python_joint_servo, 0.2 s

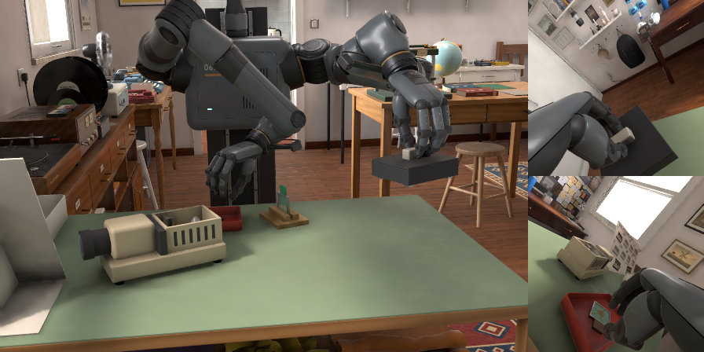R joints 118 10 -112 105 -97 103 -20, 410 -24 66, 30 -33 -90, 60 -66 44, 21, tips 17 28 124, 25 66 125, 6 65 124, -14 66 121. L joints 63 60 -46 88 46 -84 61, 730 320 230, 6 3 -100, -90 -44 -7, 13, tips 17 -33 124, 25 -62 124, 6 -63 124, -13 -57 121. Torso joints 583. Base. Camera 1698 43 452, -96 1 -26, 2 100 -3
right.servo_j([2.065, 0.166, -1.950, 1.826, -1.692, 1.792, -0.347])
right.gripper.move(0.021)
right.move_thumb(0.017, 0.028, 0.124)
right.move_index(0.025, 0.066, 0.125)
right.move_middle(0.006, 0.065, 0.124)
right.move_ring(-0.014, 0.066, 0.121)
left.servo_j([1.104, 1.055, -0.795, 1.544, 0.811, -1.458, 1.072])
left.gripper.move(0.013)
left.move_thumb(0.017, -0.033, 0.124)
left.move_index(0.025, -0.062, 0.124)
left.move_middle(0.006, -0.063, 0.124)
left.move_ring(-0.013, -0.057, 0.121)
torso.move(0.583)
base.move(0.000, 0.000, 0.000)

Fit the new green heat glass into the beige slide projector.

right.servo_j([2.134, 0.218, -1.892, 1.783, -1.575, 1.764, -0.404])
right.gripper.move(0.023)
right.move_thumb(0.017, 0.027, 0.124)
right.move_index(0.025, 0.067, 0.125)
right.move_middle(0.006, 0.067, 0.124)
right.move_ring(-0.014, 0.068, 0.121)
left.servo_j([1.104, 1.057, -0.793, 1.545, 0.813, -1.458, 1.071])
left.gripper.move(0.000)
left.move_thumb(0.019, -0.051, 0.118)
left.move_index(0.024, -0.053, 0.121)
left.move_middle(0.006, -0.057, 0.121)
left.move_ring(-0.014, -0.057, 0.121)
